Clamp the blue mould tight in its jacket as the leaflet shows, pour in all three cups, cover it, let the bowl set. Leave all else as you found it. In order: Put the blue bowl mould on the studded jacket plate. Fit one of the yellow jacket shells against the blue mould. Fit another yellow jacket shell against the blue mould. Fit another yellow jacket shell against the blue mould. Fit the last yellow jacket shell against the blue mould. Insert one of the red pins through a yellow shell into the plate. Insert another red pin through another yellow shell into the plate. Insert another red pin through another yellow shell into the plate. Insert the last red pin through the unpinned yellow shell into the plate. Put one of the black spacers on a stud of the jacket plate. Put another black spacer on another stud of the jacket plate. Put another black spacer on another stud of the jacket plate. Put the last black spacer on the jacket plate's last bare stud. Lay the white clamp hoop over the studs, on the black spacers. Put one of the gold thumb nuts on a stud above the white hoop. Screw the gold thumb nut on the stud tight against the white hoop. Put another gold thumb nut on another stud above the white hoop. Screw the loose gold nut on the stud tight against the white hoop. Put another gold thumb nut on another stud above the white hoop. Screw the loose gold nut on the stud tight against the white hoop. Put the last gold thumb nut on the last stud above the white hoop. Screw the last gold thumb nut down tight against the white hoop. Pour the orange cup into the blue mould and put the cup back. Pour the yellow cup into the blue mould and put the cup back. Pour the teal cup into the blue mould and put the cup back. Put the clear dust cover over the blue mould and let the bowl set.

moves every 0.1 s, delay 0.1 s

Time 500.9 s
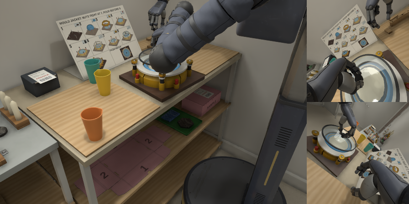C535 R505608584500600500439500421041t514519624i524574625m506575625r490540566l479539560e591555583 L508613520500600500585500448017t516469624i521438625m504435626r488443621l472441609e505584431

hold
L500507500
L500514500
L500517499
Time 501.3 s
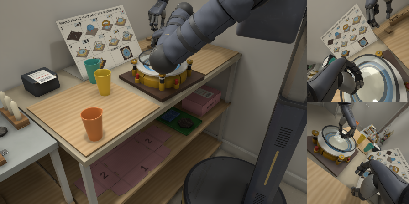C535 R505608584500600500439500421041t514519624i524574625m506575625r490540566l479539560e592555583 L508616520500600500585500448017t516469624i521438625m504435626r488443621l472441609e506584431

L500516500t501479493i499513496m500510496
L501514499t500493498i500505499m500504499
L501510500t500501500i500499500m500499500r500499500l500499500
L500505500t500502500i500498500m500498500r500497500l500497500
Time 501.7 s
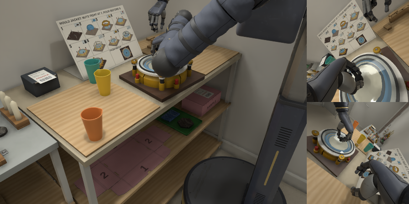C535 R505608584500600500439500421041t514519624i524574625m506575625r490540566l479539560e592555583 L508622519500600500585500448019t515470624i521437626m504435626r488443621l472441609e508587429

Lt500502500i500496500m500496500r500496500l500496500
Lt500503500i500496500m500496500r500495500l500495500
Lt500512500i500488500m500489500r500488500l500486500
Lt500512500i500489500r500483500l500484500
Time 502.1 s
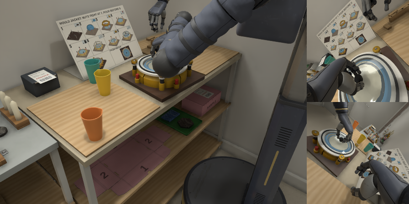C535 R505608584500600500439500421041t514519624i524574625m506575625r490540566l479539560e592555583 L508623520500600500585500448027t515473624i521433626m504430626r488438621l472436609e508587429

Lt500509500m500494500r500487500l500487500
Lt500503500r500492500
hold
Lm500500499l501499500
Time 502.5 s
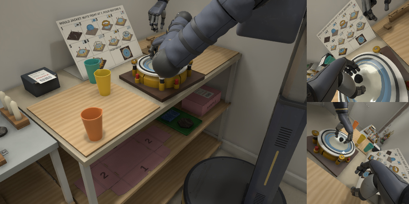C535 R505608584500600500439500421041t514519624i524574625m506575625r490540566l479539560e592555583 L508623520500600500585500448046t515484624i521423626m504422626r488423622l472421610e508587429

hold
hold
hold
hold
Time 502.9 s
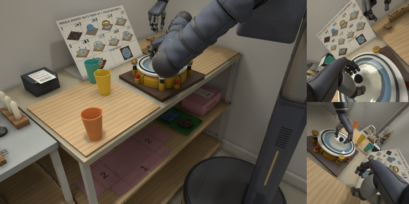C535 R505608584500600500439500421041t514519624i524574625m506575625r490540566l479539560e592555583 L508623520500600500585500448046t515484625i521423626m504422625r488422622l473420609e508587429

L500489500e495495502
L500476499e492492505
L499467498e491491506
L497464495e491490504
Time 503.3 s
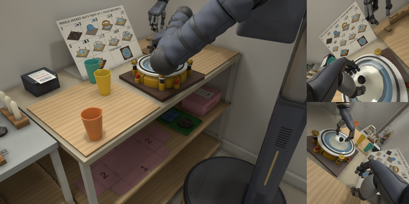C535 R505608584500600500439500421041t514519624i524574625m506575625r490540566l479539560e592555583 L508616519500600500585500448046t515484625i521423626m504422625r488422622l473420609e506585430

L490467484e487490492
L482473472e485491478
L476482462e485492464
L473489456e487492454
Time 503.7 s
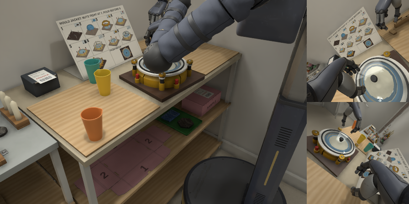C535 R505608584500600500439500421041t514519624i524574625m506575625r490540566l479539560e592555583 L502603511500600500585500448046t515484625i521423626m504422625r488422622l473420609e501581426

L472493454e489491450
L472493454
L472492455
L472492455
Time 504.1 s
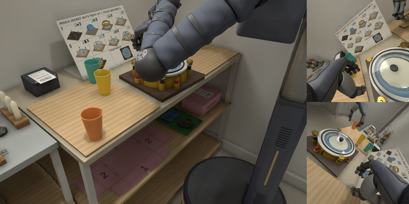C535 R505608584500600500439500421041t514519624i524574625m506575625r490540566l479539560e591555583 L490600491500600500585500448046t515484625i521423626m504422625r488422622l473420609e496577405

L471493455
L473493457e503477450
L479494465e503479461
L485496476e504485473
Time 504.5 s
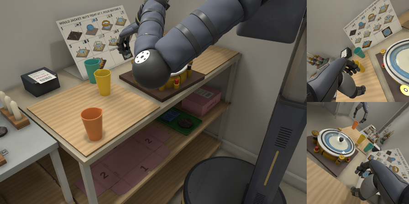C535 R505608584500600500439500421041t514519624i524574625m506575625r490540566l479539560e592555583 L478596472500600500585500448046t515484625i521423626m504422625r488422622l473420609e496569382

L492498488
hold
hold
hold
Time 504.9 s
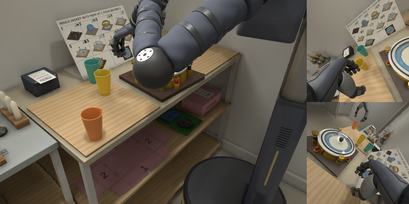C535 R505608584500600500439500421041t514519624i524574625m506575625r490540566l479539560e591555583 L475596467500600500585500448046t515484625i521423626m504422625r488422622l473420609e497565375

hold
hold
hold
hold
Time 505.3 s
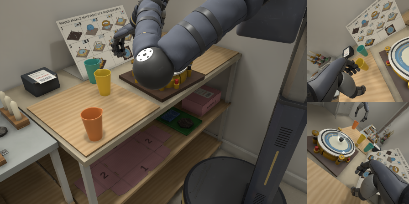C535 R505608584500600500439500421041t514519624i524574625m506575625r490540566l479539560e591555583 L475596467500600500585500448046t515484625i521423626m504422625r488422622l473420609e497565375

hold
hold
hold
hold
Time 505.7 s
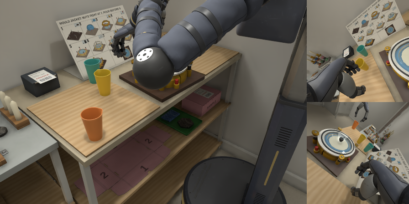C535 R505608584500600500439500421041t514519624i524574625m506575625r490540566l479539560e591555583 L475596467500600500585500448046t515484625i521423626m504422625r488422622l473420609e497565375

hold
hold
hold
hold
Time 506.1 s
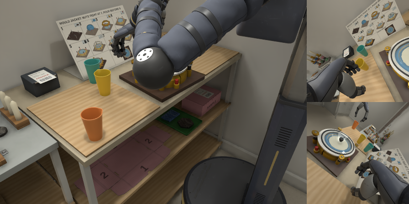C535 R505608584500600500439500421041t514519624i524574625m506575625r490540566l479539560e591555583 L475596467500600500585500448046t515484625i521423626m504422625r488422622l473420609e497565375

hold
hold
hold
hold
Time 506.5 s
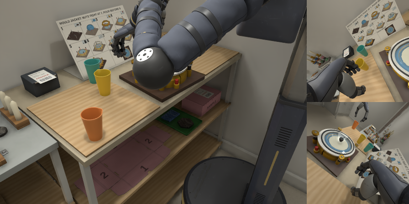C535 R505608584500600500439500421041t514519624i524574625m506575625r490540566l479539560e591555583 L475596467500600500585500448046t515484625i521423626m504422625r488422622l473420609e497565375

hold
hold
hold
hold
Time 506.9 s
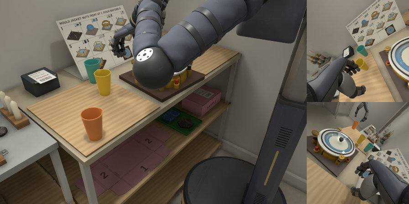C535 R505608584500600500439500421041t514519624i524574625m506575625r490540566l479539560e591555583 L475596467500600500585500448046t515484625i521423626m504422625r488422622l473420609e497565375

hold
hold
hold
hold
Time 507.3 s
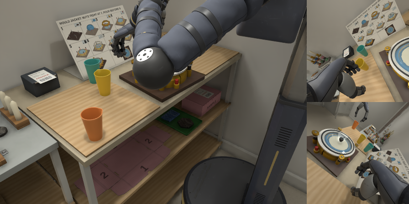C535 R505608584500600500439500421041t514519624i524574625m506575625r490540566l479539560e591555583 L475596467500600500585500448046t515484625i521423626m504422625r488422622l473420609e497565375

hold
hold
hold
hold
